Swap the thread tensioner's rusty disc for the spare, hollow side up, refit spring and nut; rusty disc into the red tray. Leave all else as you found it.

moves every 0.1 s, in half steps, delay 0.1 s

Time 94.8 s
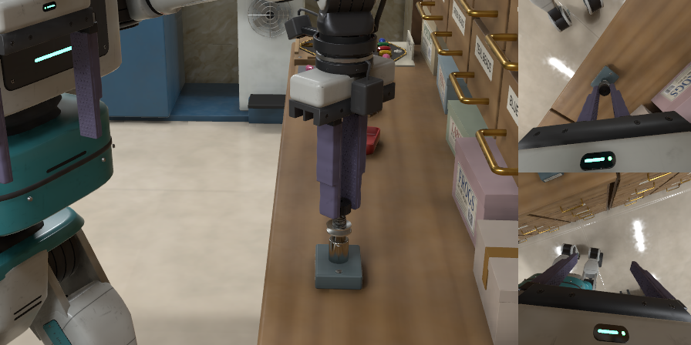C524 R445587461500600500450500413128e376517433 L525614480500600500585500553026e511556553

hold
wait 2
L500500500500500500510
L500500500500500500509
hold
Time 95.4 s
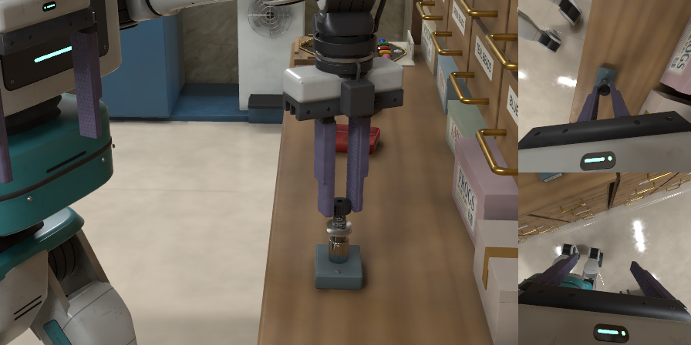C524 R445587461500600500450500413128e376516433 L525614480500600500594500535026e511556553

hold
hold
hold
L500500500500476500500e498492501
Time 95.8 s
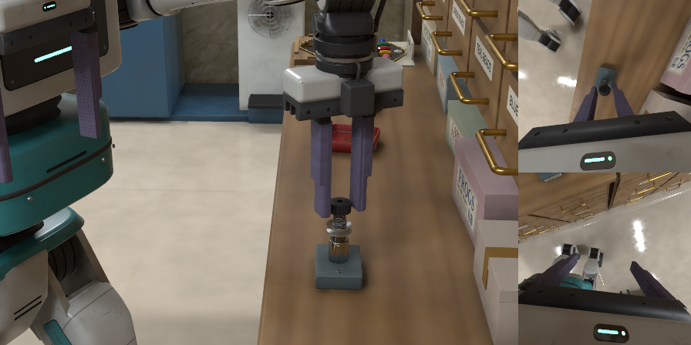C524 R445587461500600500450500413128e376516433 L525614480500600500594500535035e511556553

L500500500500430500500
L500500500500400500500
L500500500500392500500e498494501
L498500501500390500500
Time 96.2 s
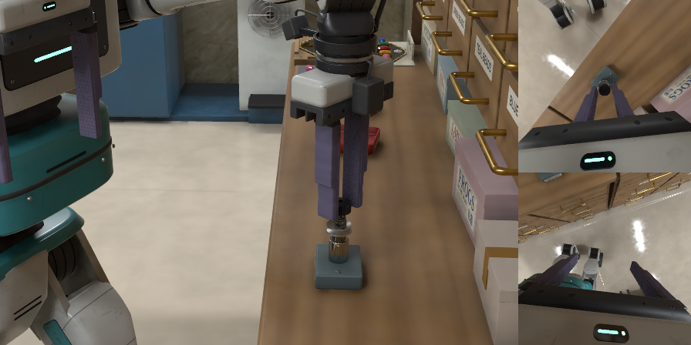C524 R445587461500600500450500413128e376517433 L525614480500600500553500585035e511555553

L498500501500388500500e498490501
L500500500500388500500
L502498499500390500500
L500500500500390500500e498492501
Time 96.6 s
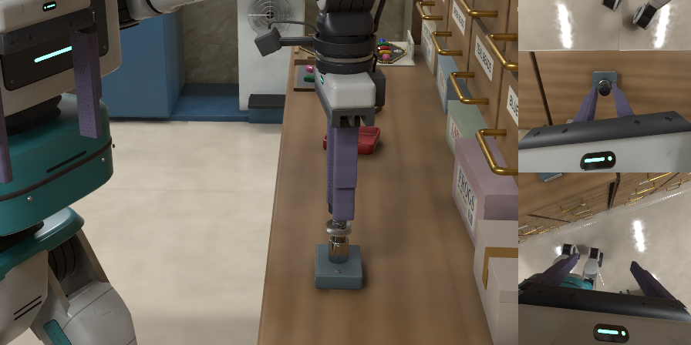C524 R445587461500600500450500413128e376516433 L525614480500600500472500596035e510553553

L500502500500390500500
L500500500500390500500
L500500500500390500500e496490498
L500500500500390500500
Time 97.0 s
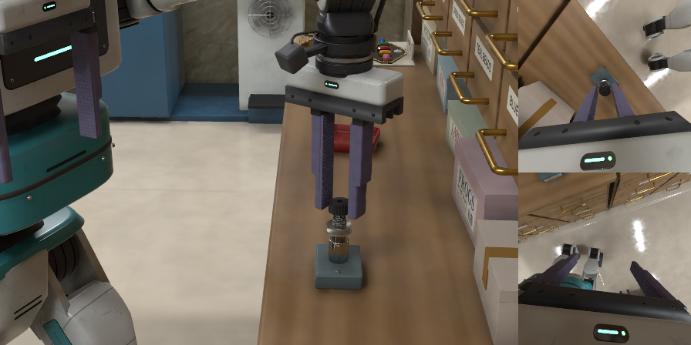C524 R445587461500600500450500413128e376516433 L525614480500600500410500544035e510552554

L500498500500388500500
L500500500500388500500e496490500
L500500500500390500500
L500500500500390500500e496488500
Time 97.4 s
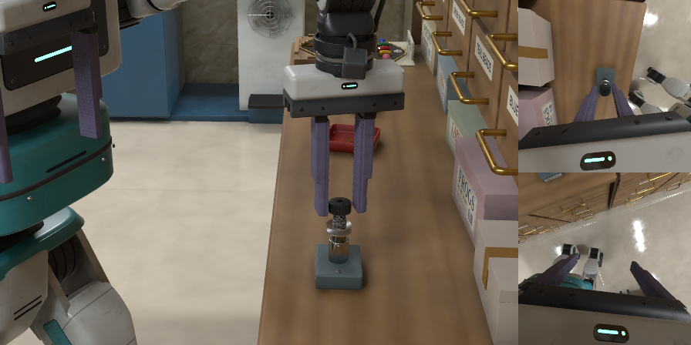C524 R445587461500600500450500413128e376516433 L525614480500600500407500463035e509550553

L500500500500390500500
L500500500500390500500
L500500500498390501500e496488500
L500500500498390501500
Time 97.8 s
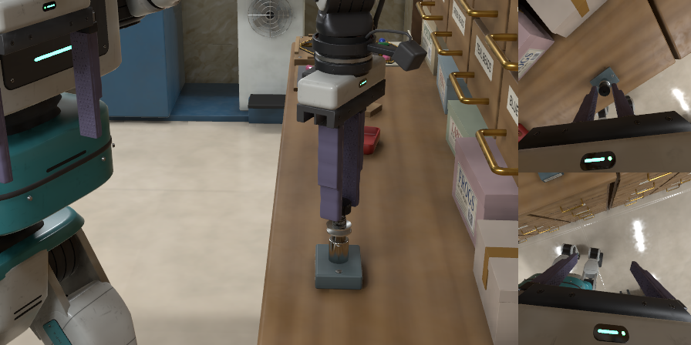C524 R445587461500600500450500413128e376516433 L525614480500600500465500406035e508547553

L498498501500390500500
L500500500500390500500e494486499
L500500500500388500500
L500500500500388500500
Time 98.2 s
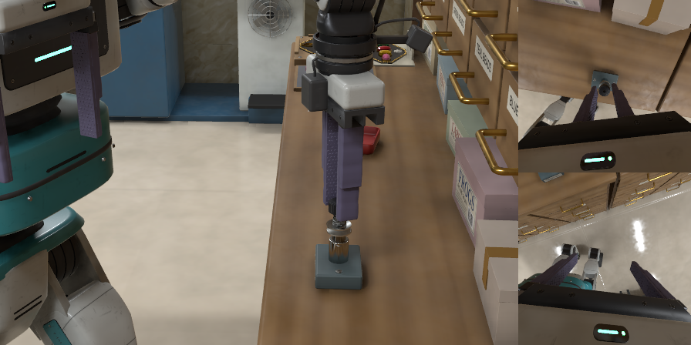C524 R445587461500600500450500413128e376516433 L525614480500600500546500411035e507545553

L500502500500390500500e492488498
L500500500500390500500
L500498500500390500500
L500500500498414501500e493486500
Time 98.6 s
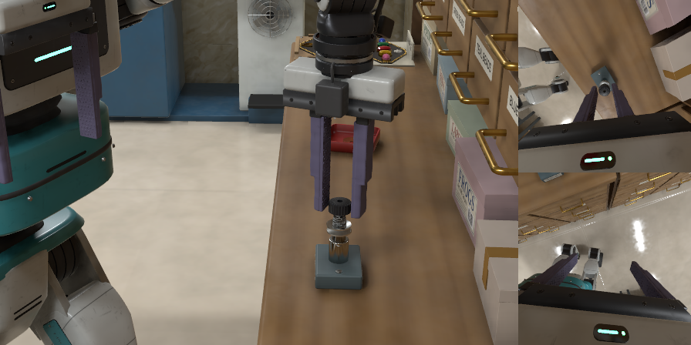C524 R445587461500600500450500413128e376516433 L525614480500600501597500475035e505543552

L500500500500458500500
hold
hold
hold
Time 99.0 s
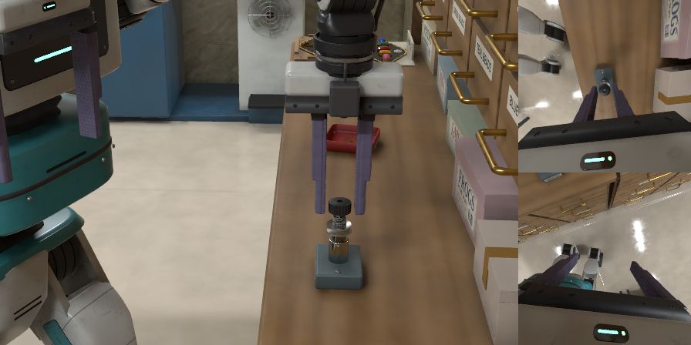C524 R445587461500600500450500413128e376516433 L525614480500600501600500493035e504541552

L500500500500502500465
hold
hold
hold
hold
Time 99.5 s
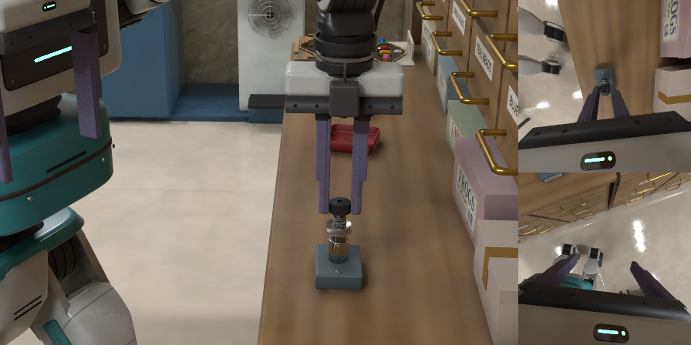C524 R445587461500600500450500413128e376516433 L525614480500600501600500492025e504541552

hold
L500500500500524500500
L500500500500568500500
L500500500498600501500
L500500500498610501500e510512505
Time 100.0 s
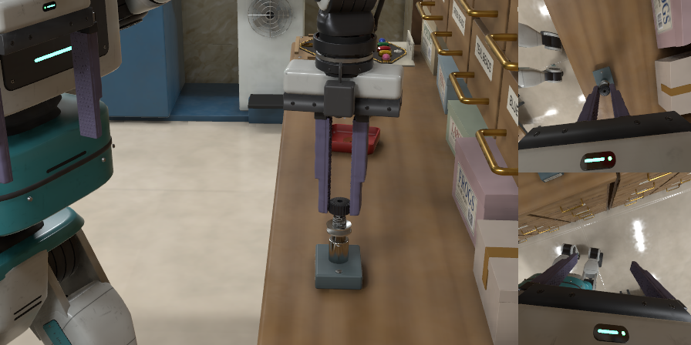C524 R445587461500600500450500413128e376516433 L525614480500600501592500460025e506543553

L500500500500610500500
L500500500500610500500
L500500500500610500500e506510501
L500500500500610500500
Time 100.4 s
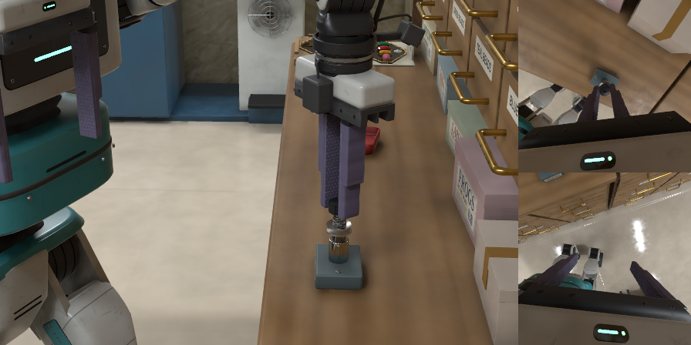C524 R445587461500600500450500413128e376516433 L525614480500600500532500405025e507546553

L500502500500610500500
L502502499500610500500e503508501
L502502499500612500500
L502500499500612500500
